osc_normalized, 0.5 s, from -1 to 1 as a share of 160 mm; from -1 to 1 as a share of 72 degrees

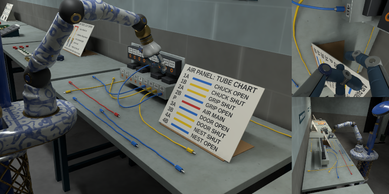R 583 -198 224, 36 -23 -91, 78 -45 43, 29, tips 0 29 103, 16 9 147, -17 10 146. Base. Camera -276 -1269 609, 55 76 -36, 81 -58 2

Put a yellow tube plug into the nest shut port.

[-0.270, -0.754, -0.344, -0.039, -0.003, -0.270, 0.61, 0.000, 0.000, 0.000, 0.000, 0.000, 0.000, 0.000, 0.000, 0.000, 0.000, 0.000, 0.000]
